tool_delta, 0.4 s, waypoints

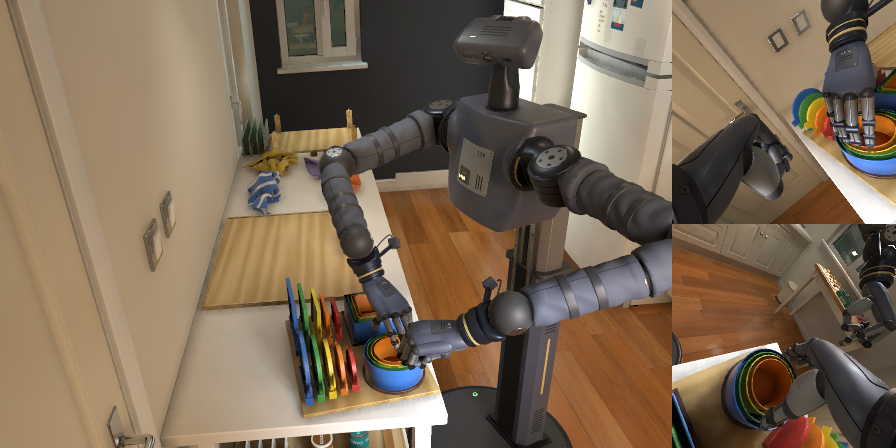R 83 783 995, -5 100 -7, 66 -1 -75, 95, tips 15 -8 124, 21 102 125, 4 102 126, -13 102 122, -27 99 105. L 106 721 833, -31 94 14, 94 33 -13, 0, tips 21 -44 80, 17 -47 124, 6 -43 75, -10 -40 66, -22 -38 60. Base. Camera 894, -2 45 89, 100 5 0

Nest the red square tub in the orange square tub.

R540439476500505487486t500507500i500494500m500494500r500492500l500496502 L500500500t500500500i499499500m499500501r500500500l500500500
